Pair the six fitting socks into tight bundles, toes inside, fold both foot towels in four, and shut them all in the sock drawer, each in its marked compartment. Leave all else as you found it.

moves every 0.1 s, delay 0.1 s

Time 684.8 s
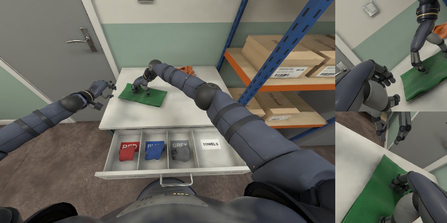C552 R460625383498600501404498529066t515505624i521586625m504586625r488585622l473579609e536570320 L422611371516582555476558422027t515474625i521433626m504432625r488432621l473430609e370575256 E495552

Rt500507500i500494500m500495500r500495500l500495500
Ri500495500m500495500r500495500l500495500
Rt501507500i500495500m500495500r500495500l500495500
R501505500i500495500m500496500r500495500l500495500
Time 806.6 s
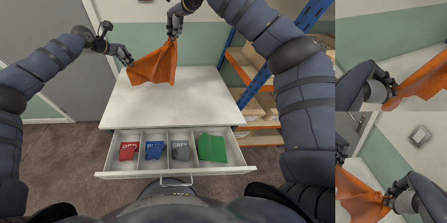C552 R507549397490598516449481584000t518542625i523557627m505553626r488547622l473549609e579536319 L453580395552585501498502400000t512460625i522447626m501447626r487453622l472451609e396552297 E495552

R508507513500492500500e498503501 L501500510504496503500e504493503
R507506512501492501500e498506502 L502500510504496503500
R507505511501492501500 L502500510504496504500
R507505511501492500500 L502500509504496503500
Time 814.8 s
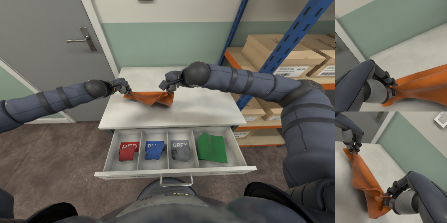C552 R504594352492598519458480588000t518542625i523557627m505553626r488547622l473549609e599561312 L447610368525593527511525404000t512459625i522447626m501447626r487453622l472451609e378560277 E495552

R498512490500503500500 L499506494500500502500
R499512490500503500500e497504501 L499506494
R499512490500503500500e498504501 L498505494500500502500
R498511491500504500500e496506502 L498505494500500502500
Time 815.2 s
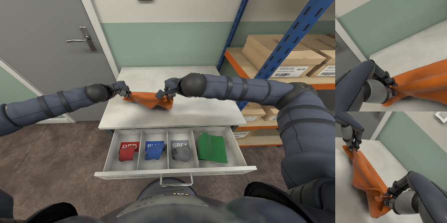C552 R504599348492598519462479590000t517542625i523557627m505553626r488547622l473549609e598564312 L446612365522594527510525404000t512459625i522447626m501447626r487453622l472451609e377561276 E495552

R498511491500504500500e495507502 L499505495500500502500
R499512491500503499500 L499504496
R499513492499503499500 L499504495500500502500
R499512492500503500500 L499505495
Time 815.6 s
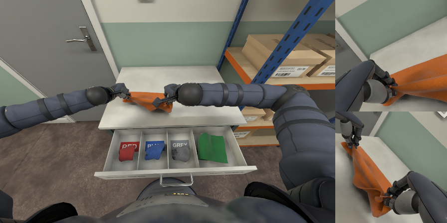C552 R503604344494598519467480592000t517542625i523557627m505553626r488547622l473549609e596567313 L446614363520594527510525404000t512459625i522447626m501447626r487453622l472451609e376562275 E495552

R499511492500503500500 L499505495500500501500
R499511493500503500500 L498504496500500502500
R499511493500503500500 L498504496
R499511493500503500500 L499504496500500501500
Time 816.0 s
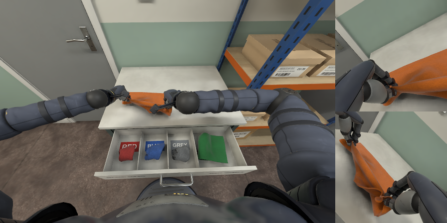C552 R502609341494598520471479594000t517542625i523557627m505553626r488547622l473549609e594571313 L445616361518595527509525404000t512459625i522447626m501447626r487453622l472451609e376563274 E495552

R499511494 L499504497500500501500
R499511494500502500500 L499503497500500502500
R499511494500503500500 L499503496
R500509495 L499503497
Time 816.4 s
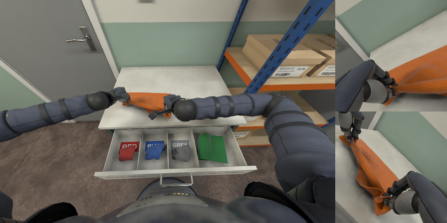C552 R502614338495598520475479594000t517542625i523557627m505553626r488547622l473549609e592574313 L444618360516595527509526404000t512459625i522447626m501447626r487453622l472451609e376563274 E495552

R500505497 L499502498500500501500
R500502499499501499500 L500501499
hold
R500500500500500500500
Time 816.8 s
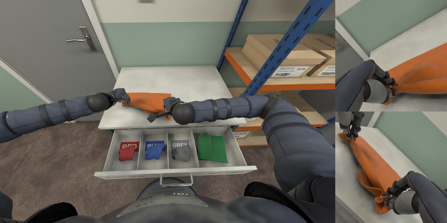C552 R502615338496598520476480595000t517542625i523557627m505553626r488547622l473549609e591575313 L444618359515595527508526404000t512459625i522447626m501447626r487453622l472451609e376564274 E495552

hold
hold
Rt503536480r500501500l500501500 Lt507462480i497522490r500499500
Rt501524488i497486494m499496497r499507501l499505501 Lt506474488i498513494m503506496r499493501l498494501
R501499500t499498497i498505499m499510499r499516501l498514501 Lt503500497i499494499m502492499r499479502l497484501
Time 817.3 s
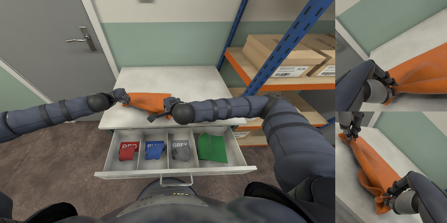C552 R502615338495598520476479595000t517542625i523557627m505554626r487549622l473550610e591575313 L444619359515595527508526404000t512460625i522447626m502446627r487451622l472450610e376564274 E495552

Rt498480500i499518500m499513499r499526502l499523500 Lt502519500i499483500m502486499r500480500l500478500
Rt498476500i498516499m500518500r501517500l500520499 Lt503522500i500481499m502483499r501481500
R500500500r501508498l501511499 Lt502519500i500484499m501486499r501491498l501491499
Rt500493500i499502499m500506500r501503498l501505499 Lt500507500i500494500m500493500l501494499
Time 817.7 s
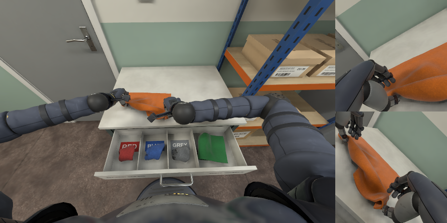C552 R502615338495598520476480595037t515521624i521574626m504572625r488571622l472574610e591575313 L444618359515595527508526404037t515479624i521428625m504428625r487427623l472428610e376564274 E495552

Lt500501500i500499500m500498500r500499499
Lt500499500
Rt500501500 L500499500m500501500
Lt500499500
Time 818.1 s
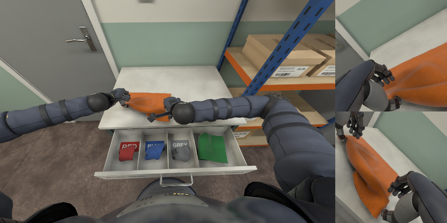C552 R502615338495598520476480595038t515520624i520574625m504573625r488573621l472576609e591575313 L444618359515595527508526404039t515480624i521427625m504426625r487426622l473424609e376564274 E495552

R500499500
hold
L500499500
hold
R500499500
hold
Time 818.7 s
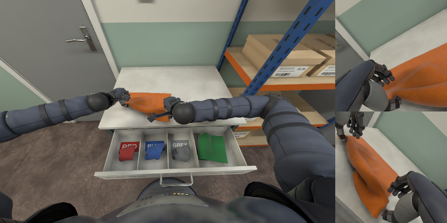C552 R502615338495598520476480595038t515520624i520574625m504573625r488573621l472576609e591575313 L444618359515595527508526404038t515480624i521427625m504427625r487426622l473424609e376563274 E495552

hold
hold
R500491498500501500500e498492503 L501490498499500500500e500491501
R500481497499501500500 L501481497498500501500
R499477497499501500500 L501477497498500501500
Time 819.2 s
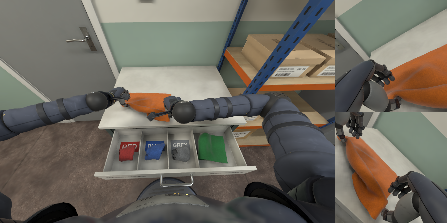C552 R502611337496598519476480595038t515520624i520574625m504573625r488573621l472576609e591573314 L444614359515596525508524403038t515480624i521427625m504427625r487426622l473424609e375561274 E495552

R499478498499502500500 L501478498498500501500
R500481499498502500500 L500481499497501501500
R500484500 L500484500497501502500
R500490502499502500500 L500489502498500502500
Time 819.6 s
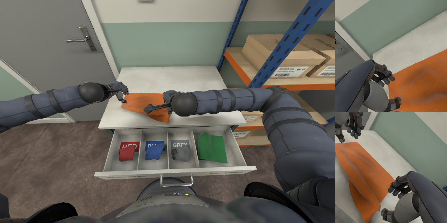C552 R502603337496598517479482596038t515520624i520574625m504573625r488573621l472576609e589569316 L444606358513597522507521402038t515480624i521427625m504427625r487426622l473424609e375556274 E495552

R500495505498503499500 L500494504497500503500
R500498512498503499500 L498496509497500503500
R500498519498503500500 L496497513497500504500
R500499525498503500500e499493502 L495498517497500504500
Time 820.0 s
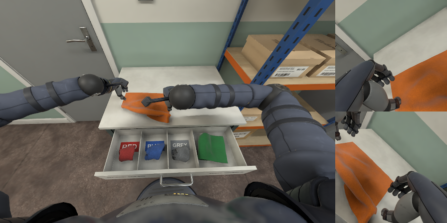C552 R502601341497599515483485597038t515520624i520574625m504573625r488573621l472576609e588568317 L443604361508598517506517402038t515480624i521427625m504427625r487426622l473424609e378554278 E495552

R500499529498504500500 L495498519497501504500e509493513
R500499531498504500500 L494498521497501504500e509493513
R500499532499503500500e498498502 L494498521497500504500e511493514
R500499531499503500500 L496500519497500504500
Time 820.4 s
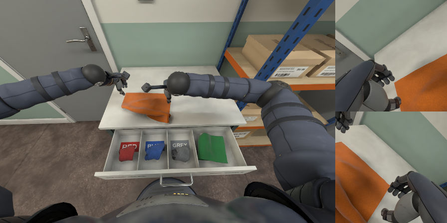C552 R502601355498599512488488599038t515520624i520574625m504573625r488573621l472576609e586565318 L441603370503599512505512401038t515480624i521427625m504427625r487426622l473424609e382551284 E495552

R500499529498504500500 L497499517497500503500
R500500526498504500500 L497500515498500502500
R500503523498503500500 L497502513498501501500
R499506521498503500500 L498504511498501500500
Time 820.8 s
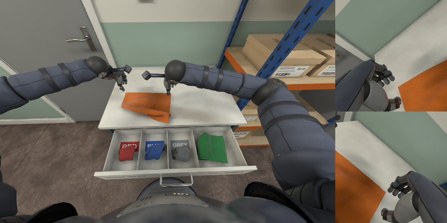C552 R502601366499600508493492599038t515520624i520574625m504573625r488573621l472576609e583565319 L439603377500600508503508400038t515480624i521427625m504427625r487426622l473424609e386550288 E495552

R499508521498503500500 L498505511498501500500
R500509520498503500500 L499507510498501500500
R500510518498503500500 L499508509498501500500
R499511517499502500500 L499508508498501500500
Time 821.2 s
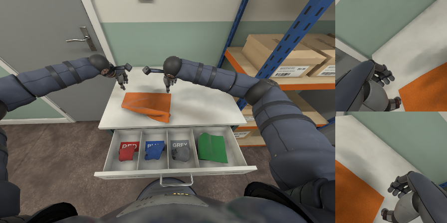C552 R501605375500600504498496600038t515520624i520574625m504573625r488573621l472576609e578566320 L438606381500600504502504400038t515480624i521427625m504427625r487426622l473424609e389552291 E495552

R499512516499502500500 L499508508498501500500
R500511516498503500500e491500502 L500508507
R500509514 L500508505499500500500
R499505508500501500500 L500505503
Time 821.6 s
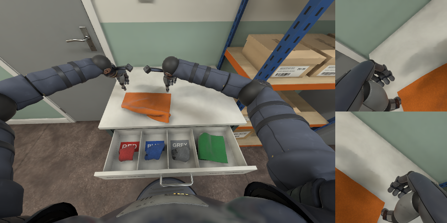C552 R501610382500600502501498600038t515520624i520574625m504573625r488573621l472576609e574567321 L438610384500600502501502400038t515480624i521427625m504427625r487426622l473424609e391553293 E495552

hold
L500499500500500500500
L500499499
R500501500 L500500500
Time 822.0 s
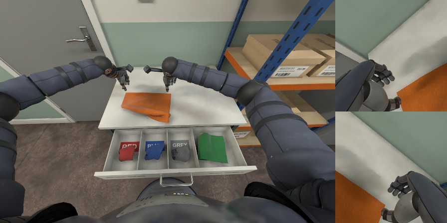C552 R501610382500600502501498600038t515520624i520574625m504573625r488573621l472576609e574567321 L438611384500600501501501400038t515480624i521427625m504427625r487426622l473424609e392553293 E495552

R500504500 L500504501
R500508500500501500500 L500508502
R499511501 L500511502
R499513501500501500500 L499513502
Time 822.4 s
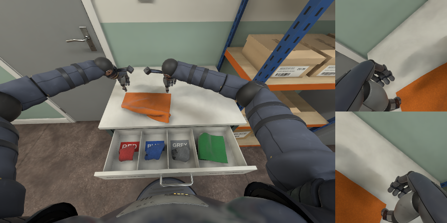C552 R501613383500600502502498600038t515520624i520574625m504573625r488573621l472576609e573569321 L438613385500600501501501400038t515480624i521427625m504427625r487426622l473424609e392555294 E495552

R499514500500502500500 L499514502e501503500
R500514500 L500513501500501500500
R500513500500501500500 L501512500
R501513500 L501513500
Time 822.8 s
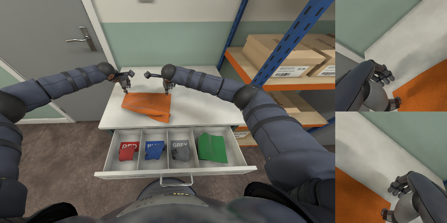C552 R500619383500600502505498600038t515520624i520574625m504573625r488573621l472576609e572572320 L438619385500600501500501400038t515480624i521427625m504427625r487426622l473424609e393557294 E495552

R500512500 L500512500
R500510500 L499510500
R500506500 L500505500
L500502500
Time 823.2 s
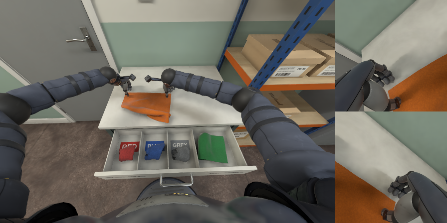C552 R501624383500600502505498600038t515520624i520574625m504573625r488573621l472576609e572574320 L438624386500600501500501400038t515480624i521427625m504427625r487426622l473424609e394559295 E495552

hold
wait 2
R500501499 L500501499
R500503499 L500502499
R501504500 L500503500
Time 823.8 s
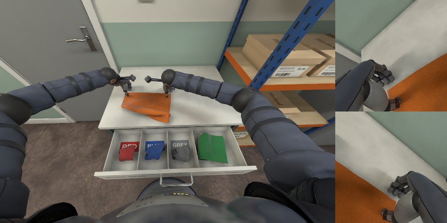C552 R500624383500600502505498600038t515521624i520574625m504573625r488573621l472576609e572574320 L438624385500600501500501400038t515480624i521427625m504427625r487426622l473424609e393559295 E495552

R500504500 L500503500
hold
L500503501
R501504501t500499501
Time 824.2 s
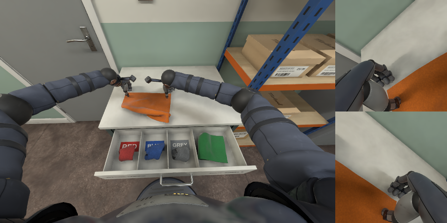C552 R500624383500600502505498600037t515521624i520574625m504573625r488573621l472576609e572575320 L438624386500600501500501400038t515479624i521427625m504427625r487426622l473424609e394560295 E495552

L500503500
hold
R500505500
Rt500499500 Lt500501501
hold
Rt500504500i501496500m500496500r500496500l500495500 Lt500497500i500504500m500504500r500504500l500505500
Rl500494500 L500504500t500495500r500505500l500506500
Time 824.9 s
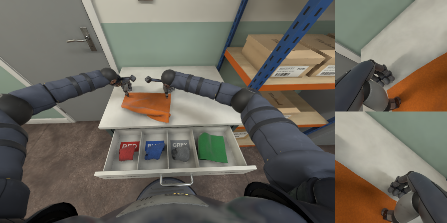C552 R500624383500600502505498600036t515521624i521573625m504572625r488572621l472574609e572575320 L438624386500600501500501400036t515479625i521428625m504428625r487427622l473425609e394560295 E495552

R501504499t500505500i500495500m500495500r500496500l500495500 L500504499t500495500i500504500m500505500r500505500l500505500
R501505498t500505500i500495500m500495500r500496500l500495500 L499504498t500495500i500504500m500504500r500505500l500505500
R501505499t500505500i500495500m500495500r500496500l500495500 Lt501495500i500504500m500504500r500505500l500505500
R501504499t500505500i500495500m500495500r500496500l500495500 L499504499t500495500i500504500m500504500r500505500l500505500
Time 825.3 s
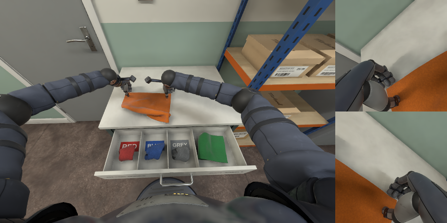C552 R500624382500600502505498600025t515525625i521566625m504566625r488567621l472567609e572575320 L438624385500600501500501400026t515474625i521433625m504434625r487434622l473433609e393560295 E495552

R500505499t500505500i500495500m500495500r500496500l500495500 L499504499t500494500i500505500m500505500r500505500l500505500
R500505499t500505500i500495500m500495500r500496500l500495500 L499504498t500494500i500505500m500505500r500505500l500505500
R500505498t500506500i500495500m500495500r500496500l501495500 Lt500494500i500505500m500505500r500505500l500504500
R501505498t500506500i500495500m500495500r500496500l501495500 L500505499t500494499i500505500m500505500r500505500l500505500
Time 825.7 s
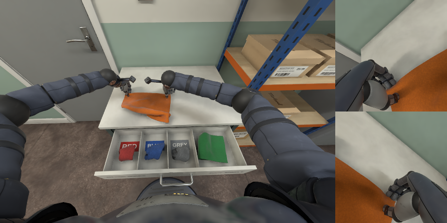C552 R500624381500600502505498600015t515530625i521560626m504560625r488562621l472560609e572575320 L438624384500600501500501400014t515469625i521439625m504440625r487441622l473439609e392560294 E495552

R501505499t500506500i500495500m500495500r500496500l500495500 L500505499t500494499i500505500m500505500r500505500l500504500
R501505499t500506500i500494500m500495500r500496500l500495500 L500505498t501494500i500505500m500505500r500505500l500505500
R501505499t500507500i500494500m500495500r500496500l500495500 Li500505500m500505500r500505500l500505500
R500505499t500507499i500493499m500494499r500496500l500495500 L499505499t501495500i500506500m500505500r500505500l500505500
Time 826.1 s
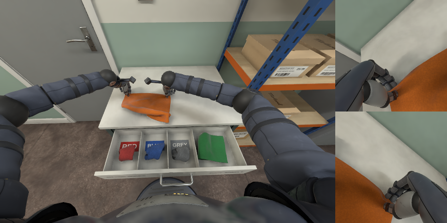C552 R500624380500600502505498600004t515535625i521554626m504554626r488557621l472554609e573575320 L438624383500600502500502400004t514463625i521445626m504445626r487447622l472445609e392560294 E495552

R500505499t500505499i500493498m500494499r500496500l500495500 L499505499t501494500i500506500m500506500r500506500l500505500
Rt500502499i500494498m500494499r500496500 Lt500493499i500508498m500506499l500505500
Rt501516495i499492497m501496498r500493500 L499506499t501490497m500504498l500503500
Rt503529488i498485494m501494496 Lt503475490i498515494m501508495
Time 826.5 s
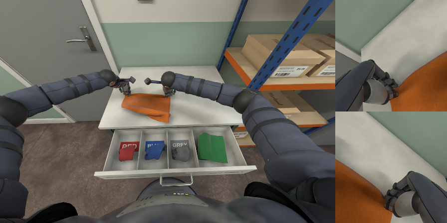C552 R500624380500600502505498600000t515537625i522551626m504550626r488551622l472549609e573575320 L438624383500600502500502400001t514463626i522447626m503448627r487453622l472451609e391560293 E495552

Rt505539480i497480490m501491494 L499506499t505463483i497521491m501511494
Lt506459479i497524489m501512494
Rt505525485m500492496
Ri497483492m501492496
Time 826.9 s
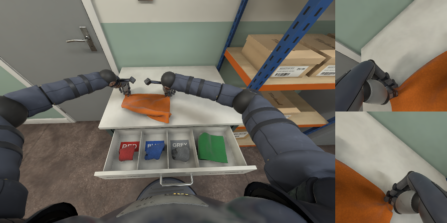C552 R500625380500600502505498600000t513554619i522547624m503548624r488547621l472549609e573575320 L438624383500600502500502400000t514462625i522448626m502450625r487453622l472451609e391560293 E495552

hold
Rt506521487 Lt506459479
R501503501t505522487i497482491
R501500501m500492496 L499502499m503511494
R501496501 L499498499
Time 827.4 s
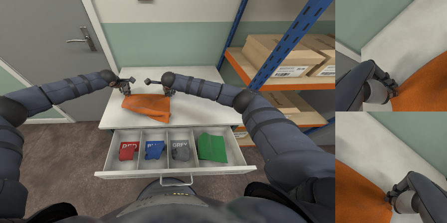C552 R500624380500600502505498600000t514554620i522547625m505548624r488547621l472549609e573575320 L438624383500600502500502400000t515462625i522447626m502450625r487453622l472451609e391560293 E495552

R500492501 L499494500
R500489500t506522487 L499490499501499500500
R499487499 L500487499
R500487499500499500500 L501487499
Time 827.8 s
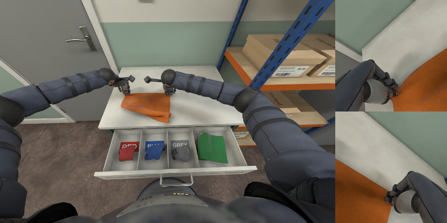C552 R500621379500600502505498600000t513555620i522547625m502547624r488547621l472549609e573573320 L438621382500600502501502400000t515462625i522447626m502450625r487453622l472451609e390558292 E495552

R500487500 L501487499
R500487500 L500487499
R499487500501500499500t502489504i499503500m502503501r500504500l500504500 L500487500
R500488500t501488506i500503500 L500487499501500500500
